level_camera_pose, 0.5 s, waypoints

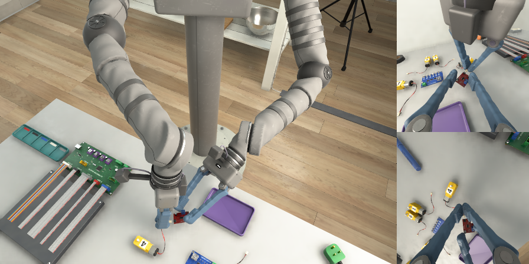R -97 678 245, -14 96 -24, -17 21 96, 0. L -41 670 267, -68 37 -63, -59 25 77, 31. Camera 724, -1 79 61, 100 1 0
R476669311486596476483521596000 L490667317432537437441525577031

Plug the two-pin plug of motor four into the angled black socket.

L489667317432537437441525577000
